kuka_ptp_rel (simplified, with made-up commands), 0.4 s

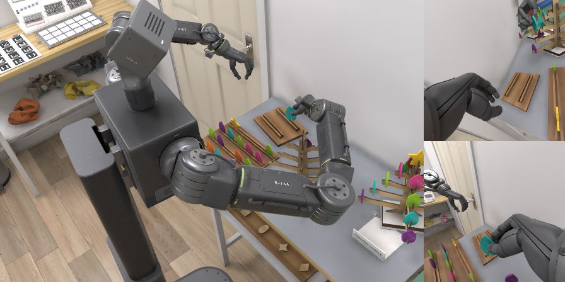R joints 64 32 -72 92 95 -41 23, 519 44 223, -37 60 -71, 82 57 5, 0, tips 11 33 104, 17 46 106, 4 46 105, -10 61 102, -23 63 92. L joints 103 75 -125 91 -47 35 136, 517 358 182, -2 -21 -98, -81 57 -11, 14, tips 10 -28 104, 18 -55 105, 3 -54 105, -10 -61 102, -23 -63 92. Torso joints 844. Base. Camera -123 -820 1139, 27 68 -69, 87 -48 -13

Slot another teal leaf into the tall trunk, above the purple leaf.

R: PTP_REL {A1 -5.98, A2 0.22, A3 4.20, A4 -8.08, A5 7.61, A6 -4.34, A7 -16.26}
L: PTP_REL {A1 -0.05, A2 0.01, A3 0.03, A4 -0.05, A5 0.08, A6 0.02, A7 -0.10}
